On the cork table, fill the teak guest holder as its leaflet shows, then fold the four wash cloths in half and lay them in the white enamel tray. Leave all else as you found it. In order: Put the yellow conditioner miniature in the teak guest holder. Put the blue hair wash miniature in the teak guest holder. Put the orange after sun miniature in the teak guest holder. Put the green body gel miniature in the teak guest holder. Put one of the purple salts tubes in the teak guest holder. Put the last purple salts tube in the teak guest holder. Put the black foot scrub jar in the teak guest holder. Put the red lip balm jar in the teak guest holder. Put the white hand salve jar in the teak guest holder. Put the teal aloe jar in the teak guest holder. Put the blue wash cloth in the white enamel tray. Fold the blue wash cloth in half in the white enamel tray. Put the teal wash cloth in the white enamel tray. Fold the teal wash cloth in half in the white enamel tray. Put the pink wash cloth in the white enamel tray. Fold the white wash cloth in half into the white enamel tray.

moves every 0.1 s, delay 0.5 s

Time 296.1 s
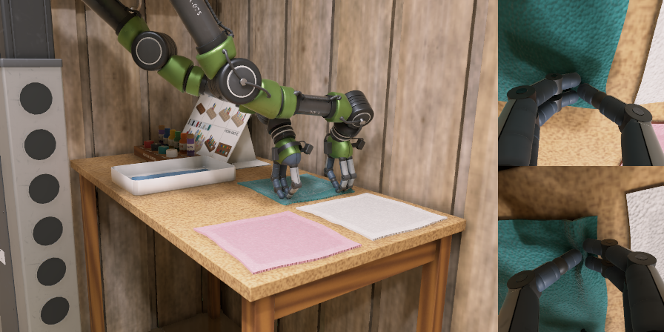C512 R562582570506600501550498413002t500492641i512511644m488511644e490507520 L525582548504600504550501413000t500504639i512491643m488491643e435490570

Rt500501500 Lt500507502i500495502m500489503
Ri500498500m500497500 Lt500507502m500489503
Rt500503499m500496499 Lt500507502m500488504
R499501500t500508497i500493498m500492498 Lt500507502m500490503
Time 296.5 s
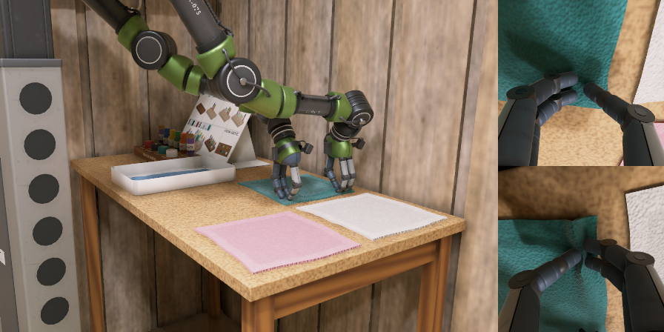C512 R562582570506600501550498413003t500491642i512510644m488511645e490507520 L525582548504600504550501413008t500512644i512487646m488489645e435490570

R499502500m500492497 Lt500508502
hold
Rt500506498i500494498m500493498
Rt500505498i500495498m500494498 Li500497501
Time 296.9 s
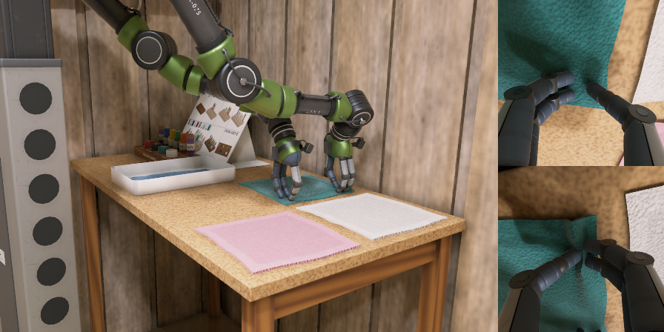C512 R562582570506600501550498413003t500491643i512510645m488511645e490507520 L525582548504600504550501414014t500515645i512484647m488485646e435490570

R499503500t500507497i500494498m500492498
Rt500509496i500492497m500491497
R499502500t500510496m500490497
hold
Ri500492497
Rt500510495m500490496
Ri500491497
Li500498500m500492502
hold
Lt500504501
Lm500493502
Li500499501
L497502501i500498501m500492502
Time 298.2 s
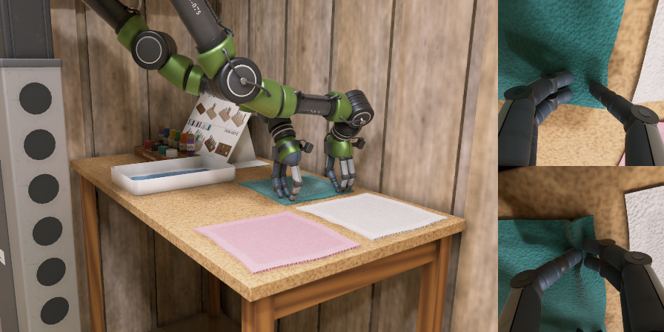C512 R562582569506600501550498413001t500492643i512509645m488510645e490506520 L525581548504600504550501414019t500519646i512483647m488483647e435490570

L497499501500499501500
L497496501500498502500t500509500i500493500m500487501
L496496502500497502500t500517500i500484500m500479500
L497496502t500517499i500488499m500480499
L497497502499499501500t500508499i500493499m500486498
L498498502499499502500t500498500i500499500m500502499
L498500501t500494500m500508500
L499501500i500501500m500509500
L499502500m500506500
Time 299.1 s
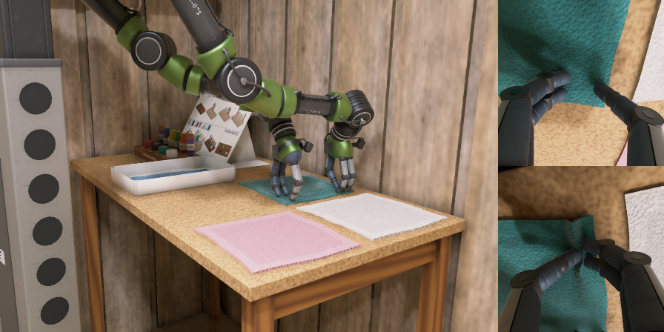C512 R562582569506600501550498413001t500492643i512509645m488510645e490506520 L524581548502600503552502415035t500527646i512477647m488473648e435491570

L499501500
hold
hold
hold
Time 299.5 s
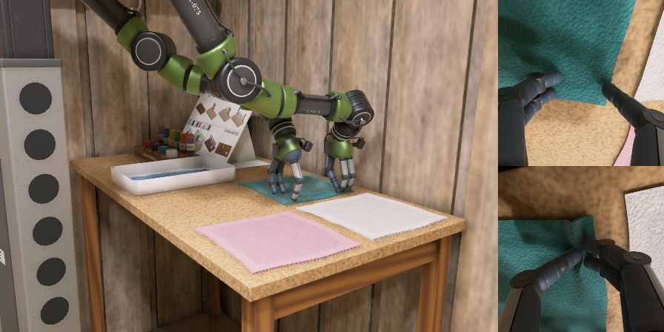C512 R562582569506600501550498413001t500492643i512509645m488510645e490506520 L524580549501600503553502415048t500532646i512470647m488465647e435490570

L499500500
L499501500
L499502500
L498503500
L498503501
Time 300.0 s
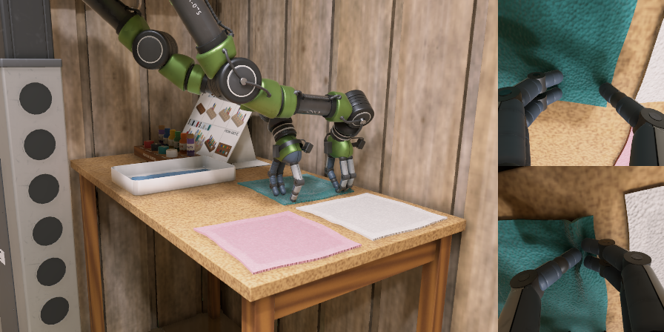C512 R562582569506600501550498413000t500492643i512509645m488509645e490506520 L524581549500600503553502415043t500530646i512471646m488470647e436490570

Lm500501500
hold
L498503501m500502500
hold
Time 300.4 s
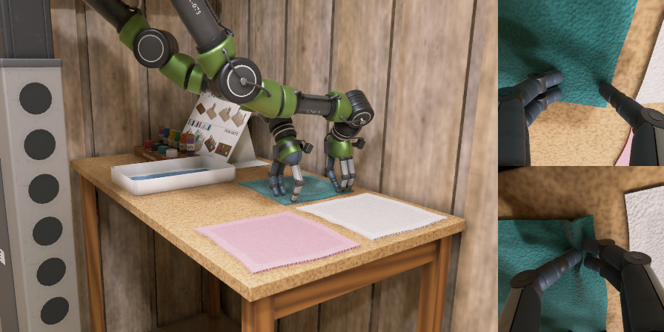C512 R562582569506600501550498413000t500492643i512509645m488509645e490506520 L524581549500600502553502415042t500530645i512471646m488470647e436489570

hold
L498502501
Lm500503500
hold
hold
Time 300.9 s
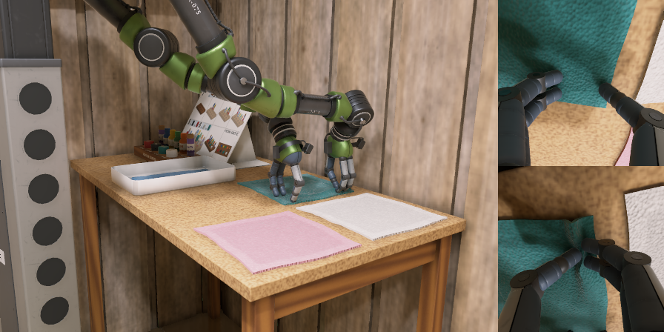C512 R562582569506600501550498413000t500492643i512509645m488509645e490506520 L524582549501600502553502415042t500530645i512471646m488470647e437488570

Lm500502500
Lt500492498i500506499m500507498
L498503501t500484495i500512497m500513497
Lt500479493i500516496m500517496
Lt500479492i500517495m500518495
Lt500487496i500513497
Lt500497501i500506500m500508499
L499501499t500502504i500501502m500504501
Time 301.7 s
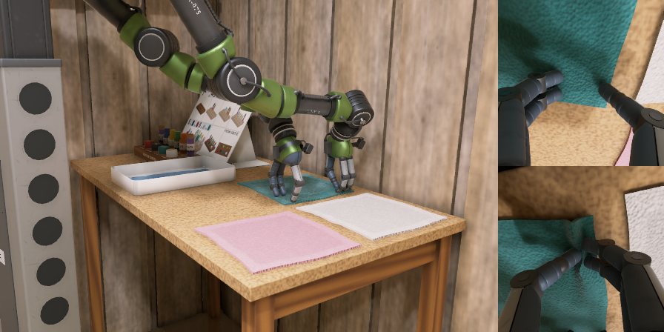C512 R562582569506600501550498413000t500492643i512509645m488509645e490506520 L524581549500600502553502415041t500529645i512471646m488470647e437488570

L498502500t500504504i500499502m500502502
Lt500504503i500499501m500501501
Li500499501
Lt500505502i500497501m500499501
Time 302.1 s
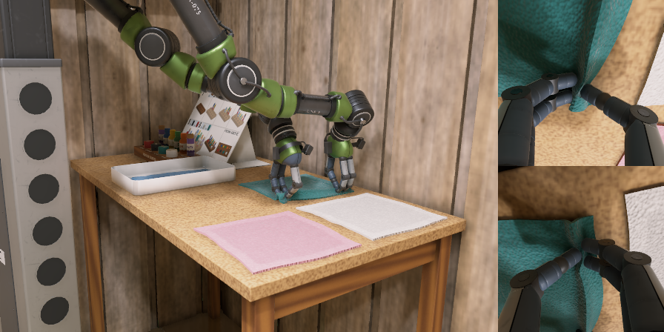C512 R562582570506600501550498413000t500492643i512509645m488509645e490506520 L524582549500600503553502415005t500508638i512487642m488485643e437488570

Lt500509503i500494502m500496502
Lt500511503i500492502m500494502
Lt500511503i500491502
Lt500511503i500491502m500493502
L497503501t500511503i500492502m500493502
Lt500511503i500493502m500492502
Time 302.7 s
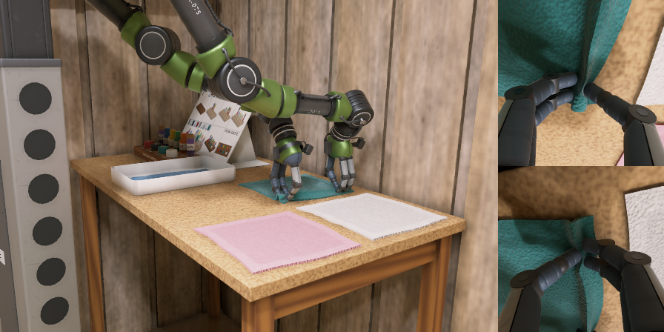C512 R562582569506600501550498413000t500492643i512509645m488509645e490506520 L524582549500600503553502415009t500512643i512487645m488484645e438487570

Lt500505502i500497501m500496502
Lt500498500i500502500m500501500
Lt500493498i500506498m500506499
L497503501t500489496i500509497m500509497
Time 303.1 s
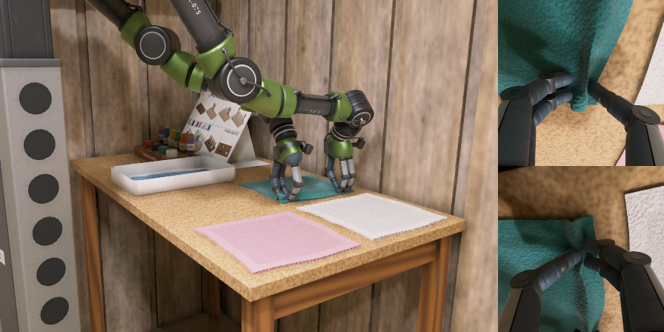C512 R562582569506600501550498413000t500492643i512509645m488509645e490506520 L524582549501600502553502415017t500517644i512482645m488483645e438487570

Lt500486495i500511497m500511497
Lt500482492i500515495m500517494
Lt500485493i500514495m500516494
L497502499t500486493i500514495m500517494
hold
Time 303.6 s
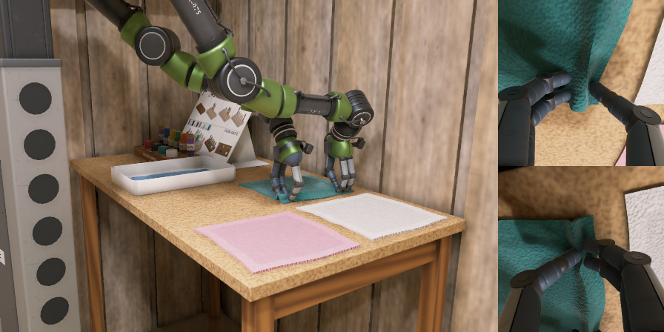C512 R562582569506600501550498413000t500492643i512509645m488509645e490506520 L525582549501600502553502415021t500518644i512480646m488481646e438487570

L498503499t500488494
Lt500488494m500517494
Lt500487494i500514495m500518494
hold
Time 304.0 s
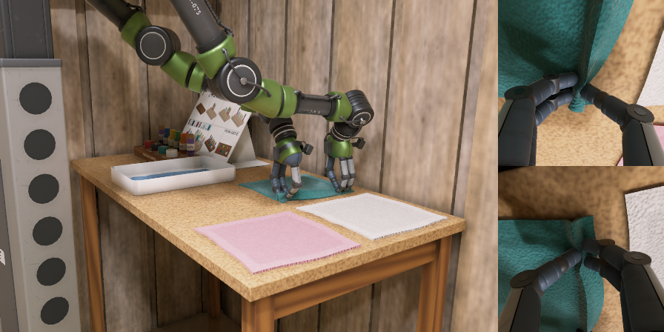C512 R562582570506600501550498413000t500492643i512509645m488509645e490506520 L524582549500600503553502415002t500506640i512488644m488486644e438487570

L497502499m500518493
Lt500487493i500515494m500519493
Lt500487493i500516494
hold
hold
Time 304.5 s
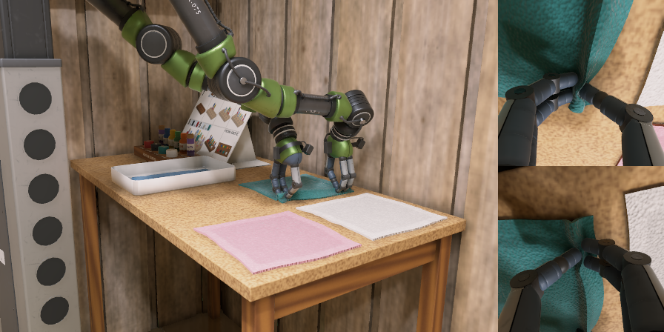C512 R562582570506600501550498413000t500492643i512509645m488509645e490506520 L524582549500600503553502415002t500506640i512488644m488486645e439486570

R498501501 L497501499499501499500
R498499501 L497499499
R498495501500501500500 L497495500499503498500
R497491502499501499500 L497491500499503497500t500486493m500517492
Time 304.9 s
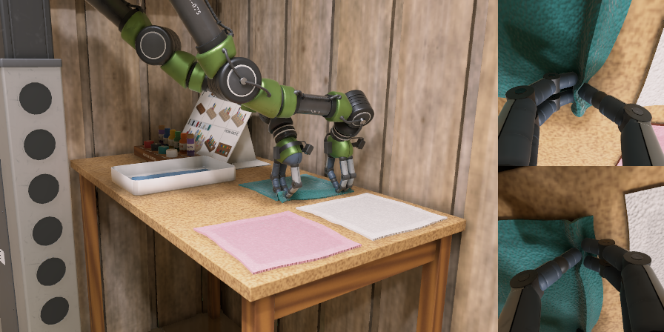C512 R562582570506600501550498413000t500492643i512509645m488509645e490506520 L524582549500600503553502415000t500505640i512488644m488488645e438487570

R496486503 L496487501499504496500i500516493
R494484504498501499500 L495484502499503496500
R494483505498500499500t500511495 L494483504498501497500
R493484506497500499500 L493484505497500498500
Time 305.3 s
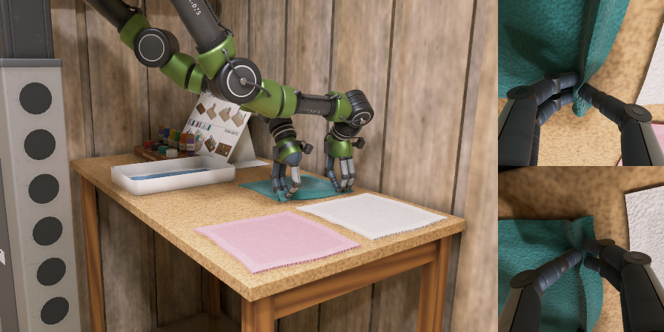C512 R562582570506600501550498413000t500492643i512509645m488509645e490507520 L524582549501600502552501415000t500505640i512488645m488489645e437488570

R494484506497500498500 L493485506497500499500
R494485506497499498500 L493486506497500499500
R494487506 L495486505498499499500
R495489505498499499500 L495489504498499499500
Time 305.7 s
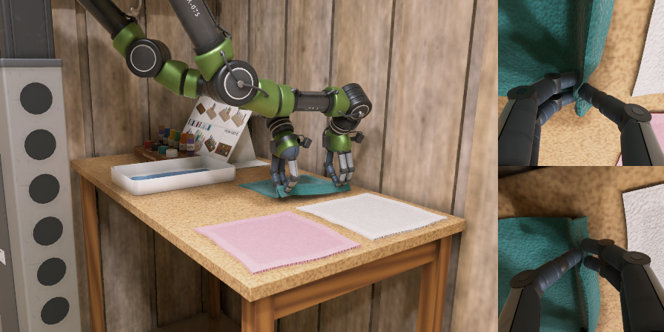C512 R561578570507600499549496413000t500492643i512508645m488509645e488508520 L524578549505600501549499413000t500505640i512489645m488489645e430495571

R496492503 L496492502
R497495502 L496495502499500499500
L498497501
hold
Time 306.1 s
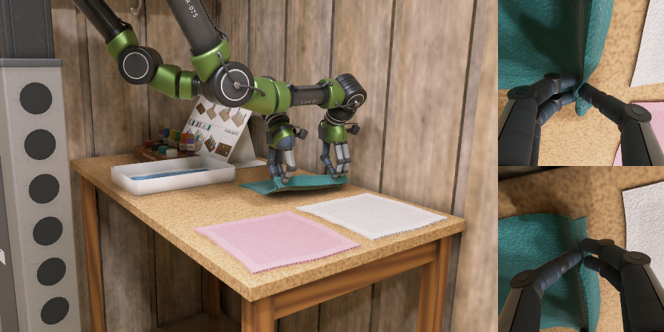C512 R559572573509600496549492413000t500492643i512509645m488510645e486509521 L522572551507600498549494413000t500505640i512489645m488489645e425500573

hold
R499498500
R499495500e501496501 L499495500e502495500
R499489500e501489501 L498489500e502488500
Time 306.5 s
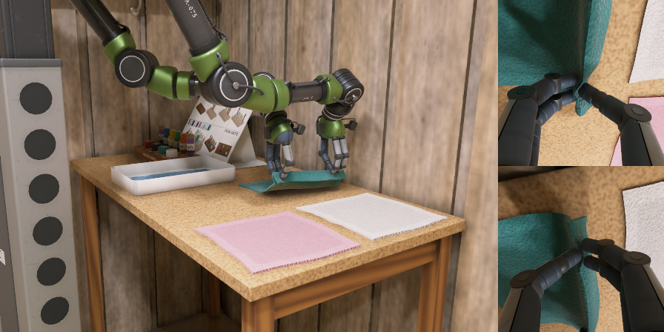C512 R558570574509599494550490414000t500492643i512509645m488510645e485509521 L521570552508600496549493413000t500505640i512489645m488489645e422502574

R499481500e501480501 L498480500e502480500
R498473500e501475501 L498473500e501475500
R498467500e501473501 L498467500e501474500
R498468500e501474501 L498469500e501473500
R499471500e502473501 L498472500e502473500
